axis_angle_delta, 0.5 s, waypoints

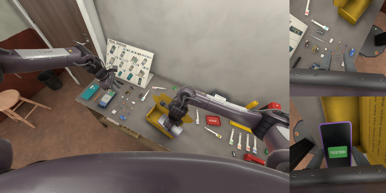R 359 -152 932, -1 0 -100, 72 -69 0, 72. L 550 163 1028, -4 -42 -91, -100 9 0, 29. Base. Head 0 57. Camera 127 -2 1611, 54 0 -84, 0 -100 0

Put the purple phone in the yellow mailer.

right position: -0.1 0.1 0.0; rotation: -0.77 -0.63 0.03 0.1; gripper: 6.9
left position: 0.0 0.1 0.0
base: 0.4 -1.9 5.3
head: 0.1 0.0
